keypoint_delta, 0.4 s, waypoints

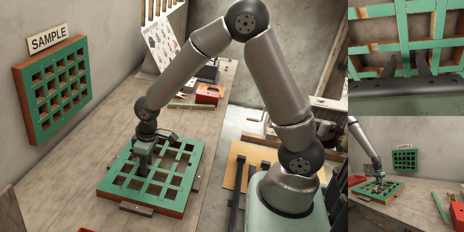R -46 657 725, 0 100 0, -27 0 -96, 40. Camera 690, 4 53 85, 100 -7 0

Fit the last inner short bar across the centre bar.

R515459550499500501502500500
